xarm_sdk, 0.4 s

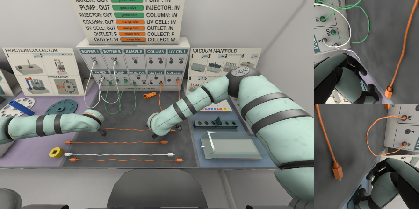R 385 -125 894, -12 -70 -70, 99 -4 -13, 13, tips 14 21 90, 14 58 91, 5 37 62. L 406 367 892, -7 71 -70, -99 4 13, 13, tips 14 -21 91, 14 -58 92, 5 -36 62. Base. Head 0 46. Camera 123 2 1392, 62 0 -78, 0 -100 0
right.set_servo_cartesian([385.1, -125.5, 893.5, -169.2, 44.5, 95.3])
right.set_gripper_position(142)
right.move_thumb(14.1, 21.1, 90.5)
right.move_index(14.2, 57.7, 91.4)
right.move_middle(5.4, 36.5, 62.2)
left.set_servo_cartesian([405.6, 367.2, 892.0, 169.2, 44.5, -99.8])
left.set_gripper_position(140)
left.move_thumb(14.1, -21.2, 90.7)
left.move_index(14.2, -57.8, 91.9)
left.move_middle(5.3, -36.3, 62.3)
base.move(0.0, 0.0, 0.0)
head.move(0.1, 45.9)

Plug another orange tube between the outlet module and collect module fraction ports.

right.set_servo_cartesian([386.0, -128.5, 892.7, -169.2, 44.4, 95.3])
right.move_thumb(14.8, 20.8, 90.8)
right.move_index(14.5, 58.0, 90.8)
right.move_middle(5.4, 36.6, 62.3)
left.set_servo_cartesian([406.4, 364.2, 892.9, 169.1, 44.7, -99.9])
left.set_gripper_position(141)
left.move_thumb(14.8, -21.5, 89.9)
left.move_middle(5.3, -36.3, 62.4)
base.move(-11.2, 20.4, -0.2)
